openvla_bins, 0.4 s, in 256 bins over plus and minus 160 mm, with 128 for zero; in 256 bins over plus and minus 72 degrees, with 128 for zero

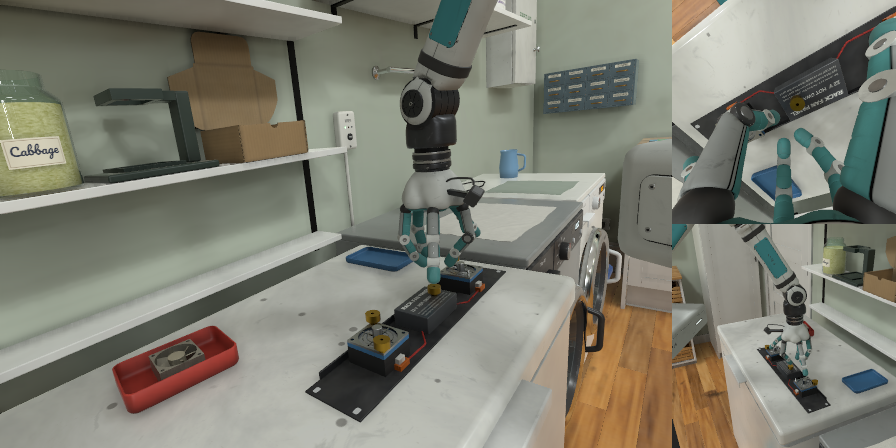R 169 56 632, 11 96 24, -83 -5 56, 27, tips 0 -22 146, 112 -36 129, 13 17 146, -13 17 147, -113 -37 129. Base. Camera 313, -11 -96 -24

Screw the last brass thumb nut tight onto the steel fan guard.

120 135 114 120 61 111 44 128 128 128 128 128 128 128 128 128 128 128 128 128 128 128 128 128 128
